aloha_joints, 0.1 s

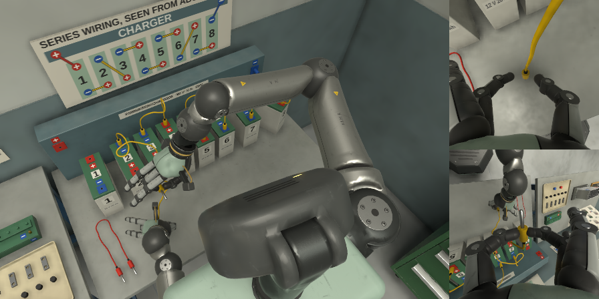R joints 98 29 -80 119 -69 11 97, 427 55 1158, 1 49 -87, 0 87 49, 9, tips 0 -16 128, 23 78 145, 0 11 130, -23 78 145. L joints -14 -4 -19 111 18 -62 59, 494 82 813, 55 -15 -82, -43 -90 -12, 34, tips 0 27 144, 23 -103 129, 0 -25 146, -23 -101 131. Torso joints 813. Base. Camera 7 129 1918, 48 -31 -82, -52 -86 2
[-0.244, -0.068, -0.339, 1.934, 0.319, -1.084, 1.026, 0.27, 0.000, 0.027, 0.144, 0.023, -0.103, 0.129, 0.000, -0.025, 0.146, -0.023, -0.101, 0.131, 1.709, 0.501, -1.388, 2.081, -1.206, 0.185, 1.686, 0.07, 0.000, -0.016, 0.128, 0.023, 0.078, 0.145, 0.000, 0.011, 0.130, -0.023, 0.078, 0.145, 0.813, 0.000, 0.000, 0.000]

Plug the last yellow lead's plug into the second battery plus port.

[-0.320, -0.118, -0.243, 1.930, 0.130, -0.932, 1.081, 0.26, 0.000, 0.026, 0.144, 0.023, -0.103, 0.129, 0.000, -0.024, 0.146, -0.023, -0.103, 0.129, 1.709, 0.501, -1.388, 2.081, -1.206, 0.185, 1.687, 0.00, 0.000, -0.008, 0.124, 0.023, 0.078, 0.145, 0.000, -0.003, 0.122, -0.023, 0.078, 0.145, 0.813, 0.000, 0.000, 0.000]
